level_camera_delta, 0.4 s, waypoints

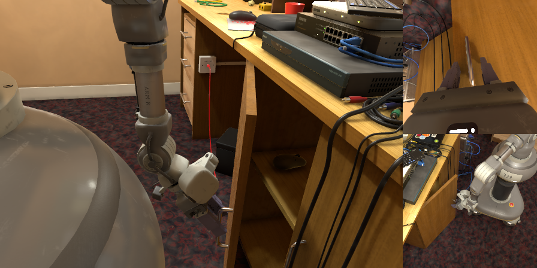R 65 514 499, 64 76 -9, 13 0 99, 48. Camera 929, 2 50 87, 100 -4 0

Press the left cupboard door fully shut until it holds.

R573501494500478500500
